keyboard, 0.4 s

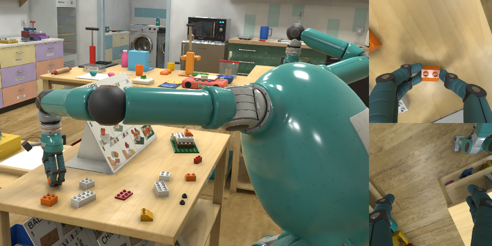R 449 307 1647, -1 100 0, -61 -1 -79, 126, tips 0 -75 146, 12 74 147, -12 74 147. L -368 509 1105, -1 100 1, -61 -1 79, 27, tips 0 22 145, 12 -22 147, -12 -22 147. Base. Camera 1251, 1 28 96, 100 -5 0

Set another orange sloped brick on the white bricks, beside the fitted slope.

L> d1 r10 x15 index 0 0 -1
